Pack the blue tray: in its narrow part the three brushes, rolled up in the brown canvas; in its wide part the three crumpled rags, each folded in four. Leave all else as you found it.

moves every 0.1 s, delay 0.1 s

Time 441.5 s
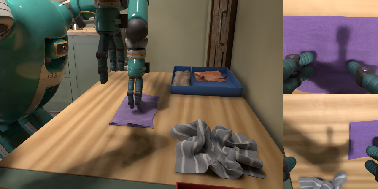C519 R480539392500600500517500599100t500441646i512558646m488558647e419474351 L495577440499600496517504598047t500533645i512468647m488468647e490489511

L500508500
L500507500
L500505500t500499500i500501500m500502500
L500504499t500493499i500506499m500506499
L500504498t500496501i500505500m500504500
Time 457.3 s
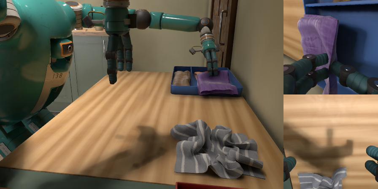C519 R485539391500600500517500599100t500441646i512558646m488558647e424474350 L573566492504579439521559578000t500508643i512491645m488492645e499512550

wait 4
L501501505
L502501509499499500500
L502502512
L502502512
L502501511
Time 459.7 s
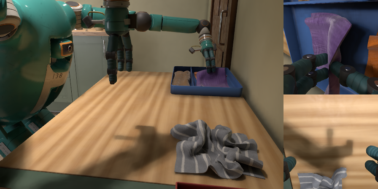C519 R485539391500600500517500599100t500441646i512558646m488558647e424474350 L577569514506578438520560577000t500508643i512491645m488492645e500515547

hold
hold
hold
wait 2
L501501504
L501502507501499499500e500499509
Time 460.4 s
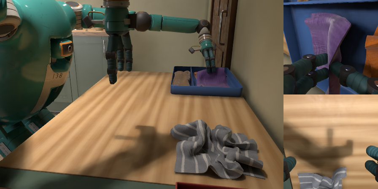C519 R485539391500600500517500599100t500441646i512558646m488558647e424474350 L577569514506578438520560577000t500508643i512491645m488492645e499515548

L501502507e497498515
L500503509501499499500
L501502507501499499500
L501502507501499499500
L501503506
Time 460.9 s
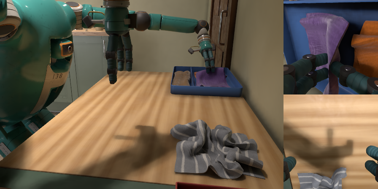C519 R485539391500600500517500599100t500441646i512558646m488558647e424474350 L578570519508579439520558579000t500508643i512491645m488492645e499514553

L501503507501500499500
L500504506501500499500
L500504506501499499500
L501504505501499499500
L501504505
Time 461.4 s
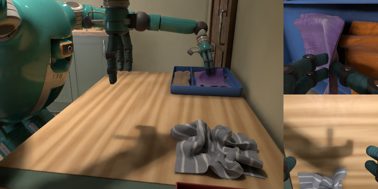C519 R485539391500600500517500599100t500441646i512558646m488558647e424474350 L578572522510580441520557580000t500508643i512491645m488492645e498515556

L501504505501499500500
L501504504501499500500
L500503503501500499500
hold
hold
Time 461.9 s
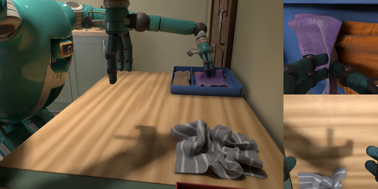C519 R485539391500600500517500599100t500441646i512558646m488558647e424474350 L578574524512581442520555581000t500508643i512491645m488492645e498516556

hold
L500500498t500477486i500521490m500520490
L500500496t500480489i500518492m500518492
L499499496t500486493i500513494m500512494
L499498497t500499499i500501499m500501499
Lt500510502i500492501m500490501
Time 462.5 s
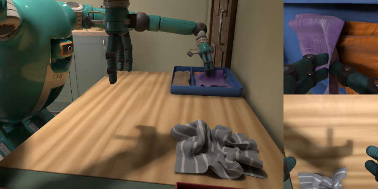C519 R485539391500600500517500599100t500441646i512558646m488558647e424474350 L578573523512581442521555581000t500508643i512491645m488492645e497516558

L500499499m500492501
L500498500t500515502i500487501m500487501
L500497500t500509501i500492500
L500497502t500505500i500495500m500495500
L500496503t500501500m500498500
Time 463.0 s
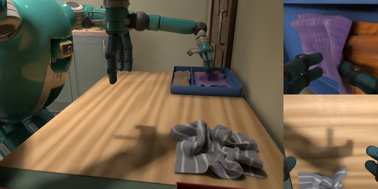C519 R485539391500600500517500599100t500441646i512558646m488558647e424474350 L578573522512581442520555581026t500523645i512479646m488480646e497515558

L499495506
L499493508
L499492509
L499491510i500499500
L499491510
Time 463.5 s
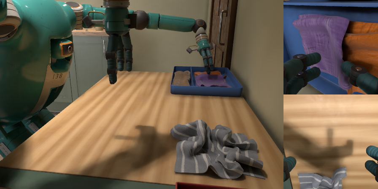C519 R485539391500600500517500599100t500441646i512558646m488558647e424474350 L578569526512581442520555581029t500524645i512478646m488478646e497513561

L499490509
L499490507
L498490505
L497491502501500500500
L497491500
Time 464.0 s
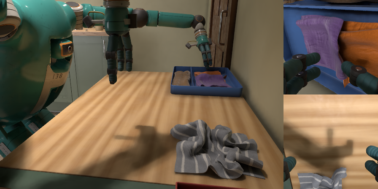C519 R485539391500600500517500599100t500441646i512558646m488558647e424474350 L577564530512581442520555581029t500524645i512477646m488478646e496511564

L497491500503499500500
L497491500504499499500
L497491499506499499500
L497491498507499498500
L496491497508500498500
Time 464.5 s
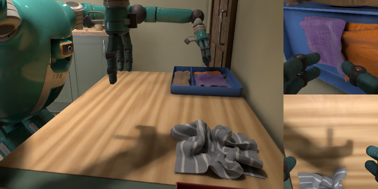C519 R485539391500600500517500599100t500441646i512558646m488558647e424474350 L576560530513584448520550585029t500524645i512477646m488478646e494506569

L496491498509499498500e496484506
L496490497510499498500e497482503
L496490496510499497500e497484503
L495490494510499497500e498483501
L495491494510498498500e498485499
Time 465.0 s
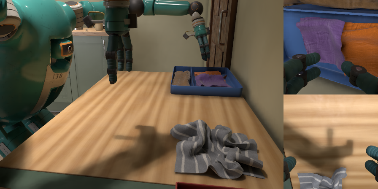C519 R485538391500600500517500599100t500441646i512558646m488558647e424474350 L574555529518591463521534592029t500524645i512477646m488478646e492498572

L497494496507499499500
hold
hold
hold
L500506495503500500500
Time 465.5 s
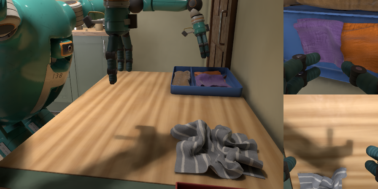C519 R485539391500600500517500599100t500441646i512558646m488558647e424474350 L572552527520594472520524595029t500524645i512477646m488478646e491494572

L500512490506500500500t500496499i500503499m500503499
L500515489507500501500t500497500i500503500m500503500
L500515491506499501500t500494499i500504499m500504499
L500514493506499501500t500485495i500512497m500512497
L500514493506499501500t500497501i500503501m500503501
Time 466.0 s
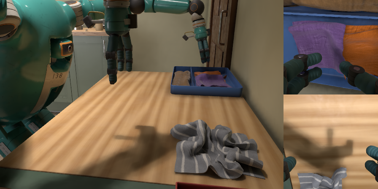C519 R485539391500600500517500599100t500441646i512558646m488558647e424474350 L572558523519596481519515597023t500520645i512480646m488481646e494495567

L500513494505500500500t500501501i500499501m500499501
L500513496505500500500t500497500i500503500m500503500
L501512497504500500500t500501502i500501501m500501501
L501512498503499500500t500496499i500503499m500504499
L501512500503499500500t500503502i500500501m500499501
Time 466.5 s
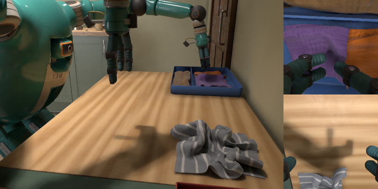C519 R485539391500600500517500599100t500441646i512558646m488558647e424474350 L572565521519598490518507598010t500513644i512486646m488486646e496497562

L501512502503500499500t500502501
L502512504502500499500
L502512505502499500500
L502511505502499500500
L501510505
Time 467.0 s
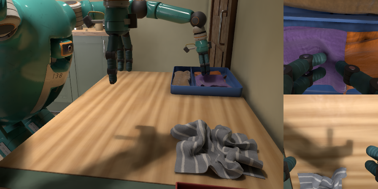C519 R485539391500600500517500599100t500441646i512558646m488558647e424474350 L573571522519598495517502598012t500515646i512486647m488486647e497500560

L501508505501500500500
L501506504e500500499
L501504502
L501502502
L500498500500500499500
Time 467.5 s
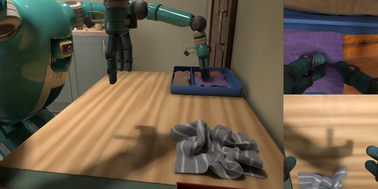C519 R485539391500600500517500599100t500441646i512558646m488558647e424474350 L574575525519598497517500599012t500515646i512486647m488486647e497502559

L501495499
L502490498500500498500
L503487497500500498500
L504487497499500497500
L505491497499500497500
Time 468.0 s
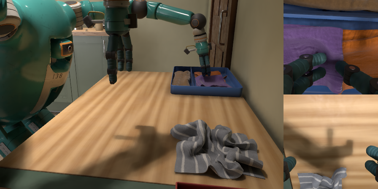C519 R485539391500600500517500599100t500441646i512558646m488558647e424474350 L575572524522598496517500599012t500515646i512486647m488486647e497500560

L508494497499500496500
L511496495499500495500
L514498495499500494500
L515499495499500494500
L514499496499500495500
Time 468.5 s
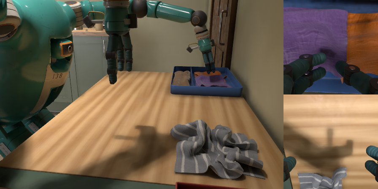C519 R485539391500600500517500599100t500441646i512558646m488558647e424474350 L580569522530595495517500599012t500515646i512486647m488486647e497499559

L511500497500500496500
L508502499
L505504501
L504507503
L503509504
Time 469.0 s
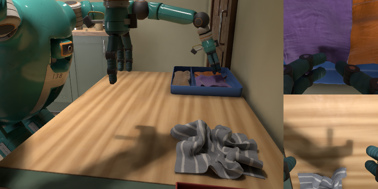C519 R485539391500600500517500599100t500441646i512558646m488558647e424474350 L585569521535594494517500599012t500515646i512486647m488486647e498501556

L503510504
L503510504
L502510504
L501508504
L501505503
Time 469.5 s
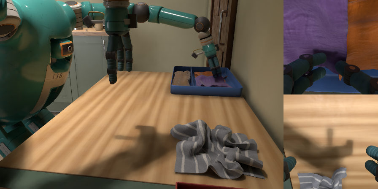C519 R485539391500600500517500599100t500441646i512558646m488558647e424474350 L587574523535594494517500599012t500515646i512486647m488486647e499505555

L501503502
hold
hold
hold
hold
L499495500t500502500i500499500m500499500e500493501
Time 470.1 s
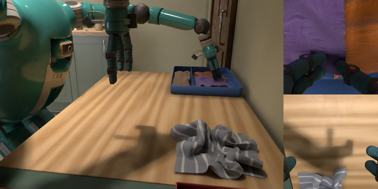C519 R485539391500600500517500599100t500441646i512558646m488558647e424474350 L587576524535594494517500599012t500515646i512486647m488486647e499506555

L498489500t500503500i500497500m500497500
L497486500
L495486500t500502500i500497500m500497500
L494486500
L494485500t500503500i500497500m500496500
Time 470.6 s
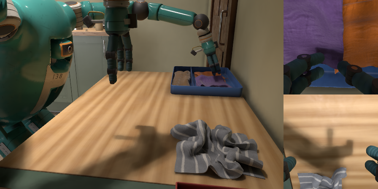C519 R485539391500600500517500599100t500441646i512558646m488558647e424474350 L585570524535593494517500599019t500518646i512483647m488483647e498502557

L492486499t500506500i500495500m500495500
L491485499t500503500i500497500m500497500
L488485498499500501500t500508500i500492500m500492500
L486484497499500502500t500503500i500496500m500497500
L483483495t500510500i500489500m500490500
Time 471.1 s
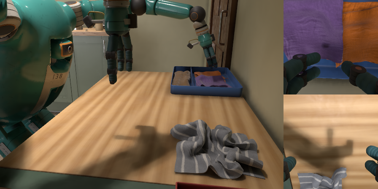C519 R485539391500600500517500599100t500441646i512558646m488558647e424474350 L580562523534594494517500599033t500525646i512476647m488476647e496496562

L481484494500500502500t500503500i500497500m500497500
L478484494500500503500t500510500i500490500m500490500e493484510
L476483492499501503500t500503500i500497500m500497500
L474482491499501503500t500510500i500490500m500490500
L471484491t500503500i500497500m500497500
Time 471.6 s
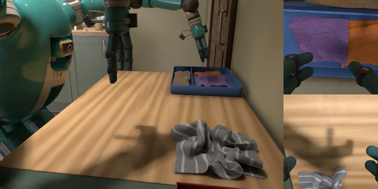C519 R485539391500600500517500599100t500441646i512558646m488558647e424473350 L569553519531595493518502598050t500534646i512467647m488467647e492488568

L470481490499500503500t500510500i500490500m500490500
L468481489499500504500t500503500i500497500m500496500
L467481488499501504500t500510500i500489500m500489500e491485507
L468482488499501504500t500512500i500488500m500487500
L479489494t500511499
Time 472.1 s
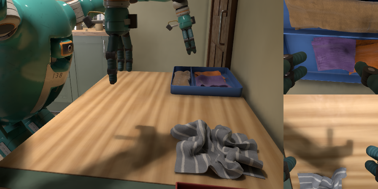C519 R485539391500600500517500599100t500441646i512558646m488558647e424474350 L552543513526596491518504598073t500546646i512456647m488456647e487482574

L493495498i500494499
hold
hold
hold
R503502496500496501500 L494500487500503501500
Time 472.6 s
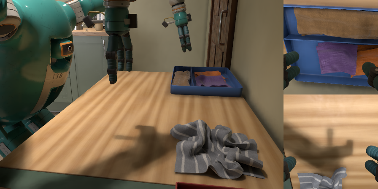C519 R485539391500600500517500599100t500441646i512558646m488558647e424474350 L548541512524597491518505598090t500554645i512447646m488447647e486480575

R506504493500493501500t500501500i500499500 L489500474501507501500
R507504491500492501500m500499500 L487501468501508500500
R507504491501491501500m500501500 L487500468500508500500
R507504491501491501500t500504500i500497500m500498500 L486500469500509501500
R507505492500491501500t500501500i500499500 L487501470500509501500e507497482
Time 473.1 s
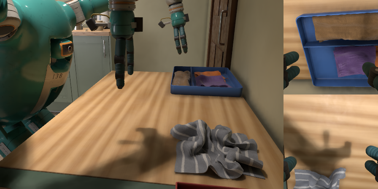C519 R488540387498600501504499600099t500442646i512557646m488558647e425475350 L542541499522597489530504595090t500554645i512447646m488447647e489480569

R507505492500491501500t500504500i500496500m500497500 L488501470500508500500e506496482
R507505491500491501500t500500499i500499500m500499500 L488500470500508500500e507498480
R506505491500491501500t500499500i500501500 L488501471500508501500e506498481
R506505492500492502500i500500501 L488501471500508501500e506500481
R506505492500492502500t500499500i500501500 L488501471500508501500e506501480
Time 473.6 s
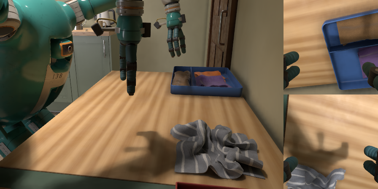C519 R491543383496600501487499599095t500443646i512555646m488556647e427476350 L536541483519597486544504590090t500554645i512447646m488447647e493479559

R506505492500491501500t500501500i500499500 L489502471501508501500
R507505492500491501500t500505500i500497500m500497500 L489500471500508500500
R506506493500492501500t500501500i500500499m500501500 L489501472500508500500
R506506493500492501500t500504500i500498500m500498500 L490502473500508500500
R506505492500491501500t500499500i500499500m500500499 L489502472500508501500
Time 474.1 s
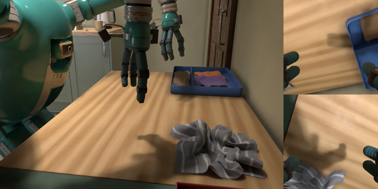C519 R495546379493600500472498596092t500446646i512554646m488555647e431478351 L530542467515598484557504582090t500554645i512447646m488447647e496479548

R505505492501491501500i500500501m500499500 L489501471500508501500e502500477
R505506493501491501500t500499500i500499500 L490501472500509500500e501498476
R505506493500491501500i500501500 L491501473500508500500
R505506493500492501500m500499500 L491502473500508501500
R505506493500492501500i500499500 L490503473500508501500
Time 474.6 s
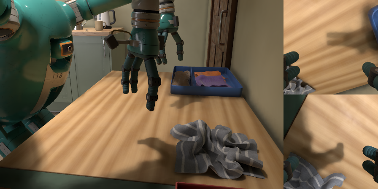C519 R497549375490600500456496590091t500445646i512553647m488554647e433479352 L524543452512598482569505572090t500554645i512447646m488447647e497480535

R505506493500491501500i500499500 L491502473500508500500
R505507494500491502500 L491502473499508500500
R505507494499491502500 L491503474498508500500
R505507494499491501500e506500504 L492505475498508500500e499503480
R504507494499492501500 L492506474498508500500
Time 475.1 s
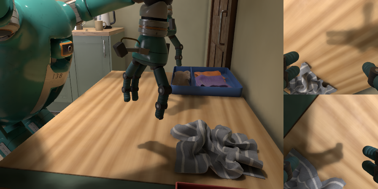C519 R500553371488599498442495582091t500445646i512553647m488553647e437481353 L519544437508598480579506561090t500554645i512447646m488447647e497483523

R504506494499492501500 L492507474498507500500
R504507493499491502500 L492508474497507500500
R504507494499491502500 L492509475497508500500
R504508494499491501500 L492510475497508500500
R504508494499491501500 L492511475498508500500
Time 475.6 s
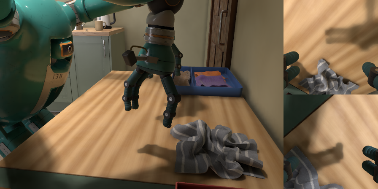C519 R502556368485599494430494571091t500445646i512553647m488553647e440482354 L515548423505597475587509548090t500554645i512447646m488447647e495488512

R504508494500492502500 L493512476498507499500
R504508494500492502500 L493513476498507499500e493508480
R503508494499491501500 L493514476497508500500
R503508494499491501500 L493514476497508500500
R503509495499491502500 L493515476498508500500
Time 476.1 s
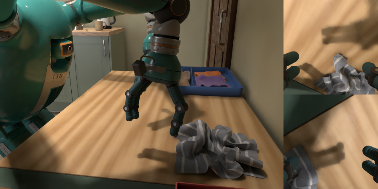C519 R504561364484598491420493559091t500445646i512553647m488553647e443484355 L511555410501595470593510535090t500554645i512447646m488447647e492494501

R504509495499491501500 L494514476498508500500
R503508495499491501500 L494515476498507500500
R502508495499491501500 L495515477497507500500
R503508495500492501500 L495514478497507499500
R502506497500495501500 L497509486
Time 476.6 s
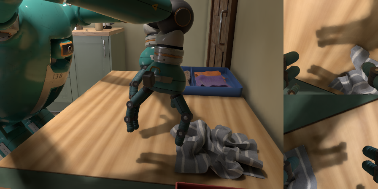C519 R505565361483598487411491545091t500445646i512553647m488553647e445487356 L507563398496594466597512521090t500554645i512447646m488447647e486502489

R501502499 L499503495500502500500
hold
L500500501500500500500
hold
L500500500
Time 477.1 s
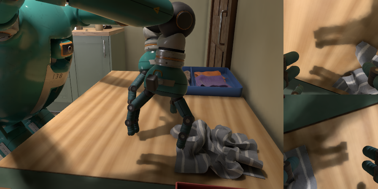C519 R506566361483598486410490542091t500445646i512553647m488553647e446488357 L507565395495594466598511519090t500554645i512447646m488447647e483505485

R500501500 L500500500
R500505499 L501505499
R500510499 L501511498
R500512498e503501502 L501513498
R500512498e503501502 L501513498
R500510499 L502512498
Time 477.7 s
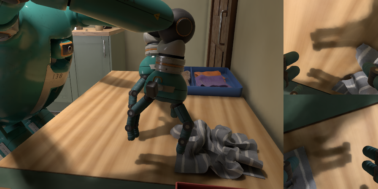C519 R506570360483598486410490542091t500445646i512553647m488553647e447488357 L507568395495594466598511519090t500554645i512447646m488447647e482507484

R500510499 L501511498
R500509499 L501509498
R500509499 L501509499
R500507500 L501508500
R500507500 L500508500
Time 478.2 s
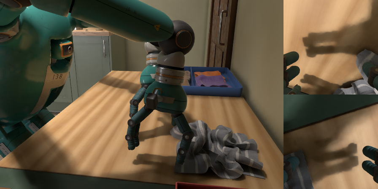C519 R506575360483598486410490542091t500445646i512553647m488553647e448490357 L508574394496594466598511519090t500554645i512447646m488447647e480511481

R500506500 L499507500
R500506500 L499507500
R500505500 L500506500
R500505500 L500506500e498500498
R500504500 L500505500
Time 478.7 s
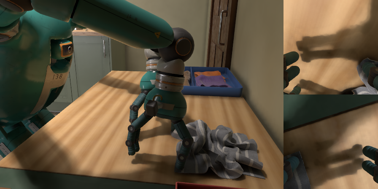C519 R506578360483598486410490542091t500445646i512553647m488553647e448492357 L508578394496594466598511519090t500554645i512447646m488447647e480513481

R500503500 L500503500
R500503500
L500502500
hold
hold
R497502502 L499501505
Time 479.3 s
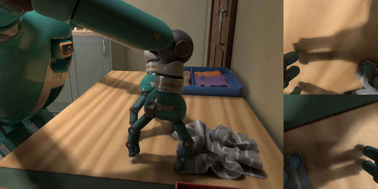C519 R506579360484598486410491543090t500446646i512553647m488553647e449492357 L508579394496594466598511519091t500555645i512447646m488447647e479513481

R494502505501500501500 L498501510t500499501
R492502506t500501500 L497502513501500501500
R491502507501500500500t500503500 L496502513
R491502506502500500500 L495502513501501501500
R492502506t500504500 L495502513
